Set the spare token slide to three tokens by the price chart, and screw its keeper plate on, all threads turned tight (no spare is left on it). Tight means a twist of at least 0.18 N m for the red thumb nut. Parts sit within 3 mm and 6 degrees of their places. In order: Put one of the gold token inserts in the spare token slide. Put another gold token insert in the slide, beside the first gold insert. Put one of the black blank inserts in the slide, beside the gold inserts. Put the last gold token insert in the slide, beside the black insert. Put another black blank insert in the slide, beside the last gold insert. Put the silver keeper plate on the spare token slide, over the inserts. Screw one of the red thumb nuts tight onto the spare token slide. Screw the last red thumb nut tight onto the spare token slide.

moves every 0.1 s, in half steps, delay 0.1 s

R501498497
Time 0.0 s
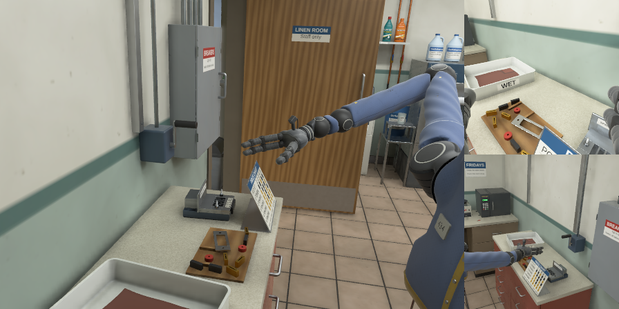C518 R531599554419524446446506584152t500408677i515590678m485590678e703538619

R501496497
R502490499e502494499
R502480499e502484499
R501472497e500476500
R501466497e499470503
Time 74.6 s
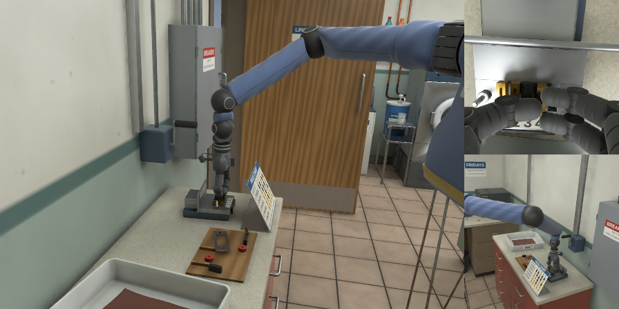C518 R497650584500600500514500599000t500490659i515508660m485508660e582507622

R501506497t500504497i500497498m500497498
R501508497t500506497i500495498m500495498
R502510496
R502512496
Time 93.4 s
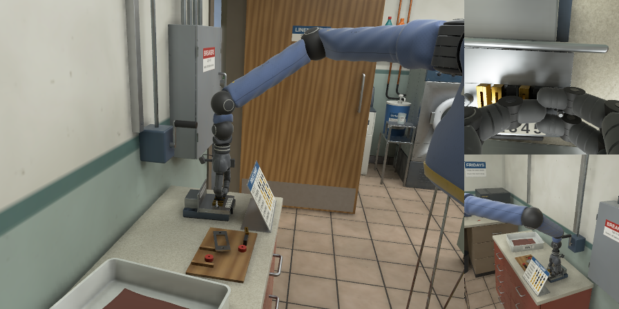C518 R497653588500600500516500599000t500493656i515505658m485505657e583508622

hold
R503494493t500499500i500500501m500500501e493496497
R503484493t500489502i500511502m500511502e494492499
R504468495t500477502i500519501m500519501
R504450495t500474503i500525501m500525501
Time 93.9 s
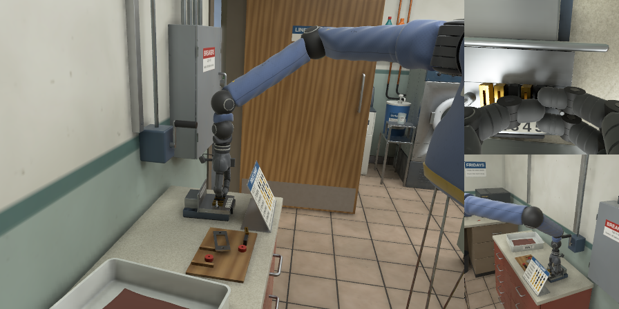C518 R497652588500600500516500599000t500492657i515505659m485506659e583507622

R504430495502506503500t500482502i500520501m500520501
R504414491502514506500i500512500
R506404480504524514500m500505500
R507402467508534521500e546476520
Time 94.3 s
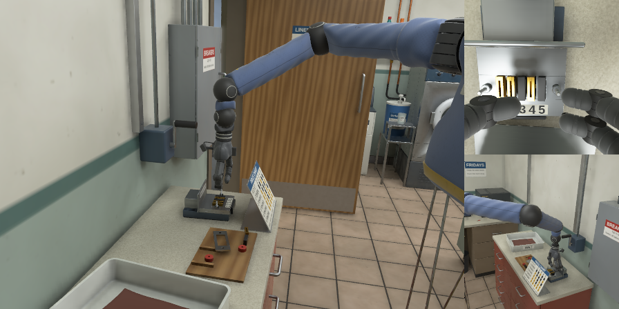C518 R497638587497600501520500598044t500465660i515531660m485532660e589503625

R505410449509538525500t500500499i500501500
R507424434506540527500
R506446420500542526500
R508464412496544524500
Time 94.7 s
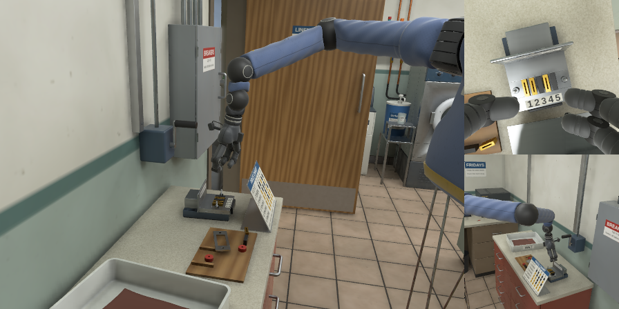C518 R498620577481598509545501589046t500465659i515533660m485533660e597499629

R506476406490544518500e474494488
R507486403484544512500e460496483
R506494401481546507500e449494476
R508504400479546504500
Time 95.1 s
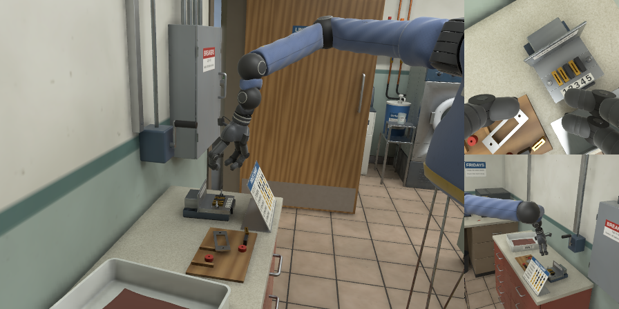C518 R498615561471595511567512573046t500465659i515533660m485533660e591498626

R506516401476544496500
R505524407475542490500
R502540418475540483500
R501558428478536476500e441520464
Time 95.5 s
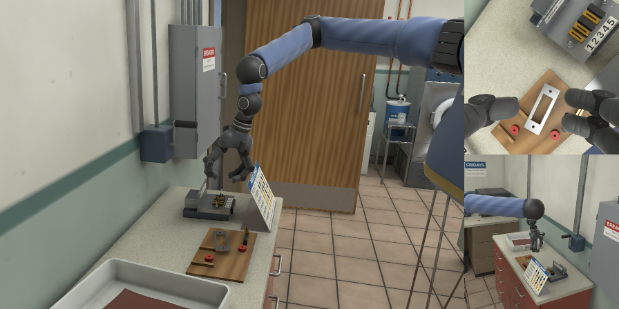C518 R499618538474596505589522541046t500465659i515533660m485533660e577498619

R499578443478532474500e442534461
R499590458481530474500e452546466
R502596477487520480500e468554476
R502588489491510487500e474550478
